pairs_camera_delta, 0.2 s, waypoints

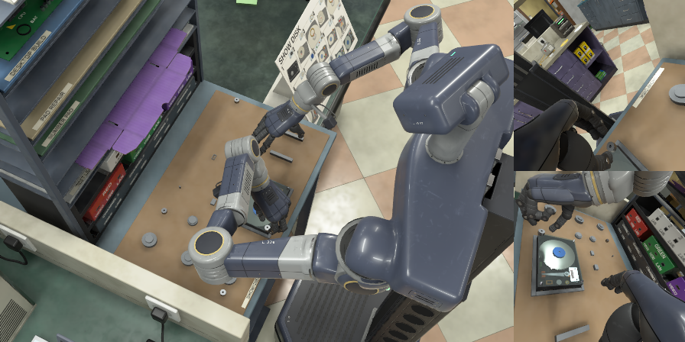R 63 -76 1613, -3 48 87, -91 35 -22, 96, tips 15 -18 120, 21 110 122, 4 112 122, -12 113 119, -27 106 101. L 28 136 1528, -2 49 87, -70 -64 34, 24, tips 15 -27 124, 24 -66 125, 6 -67 125, -10 -40 66, -22 -39 59. Base. Camera 2359, 3 -48 -88

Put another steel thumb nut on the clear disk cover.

R: position x=+0 y=+0 z=+0 thumb thumb_x=+0 thumb_y=+0 thumb_z=+0 index index_x=+0 index_y=+4 index_z=-2 middle middle_x=+0 middle_y=+0 middle_z=+0 little little_x=+0 little_y=+2 little_z=-2 | L: position x=-10 y=+12 z=-9 rotation rx=-0.1 ry=+0.1 rz=+0.2 grip=-1 thumb thumb_x=+0 thumb_y=+0 thumb_z=+0 index index_x=+0 index_y=+0 index_z=+0 middle middle_x=+0 middle_y=+0 middle_z=+0 ring ring_x=+0 ring_y=+0 ring_z=+0 little little_x=+0 little_y=+0 little_z=+0 | base forward=+0 left=+0 turn_left=+0.0
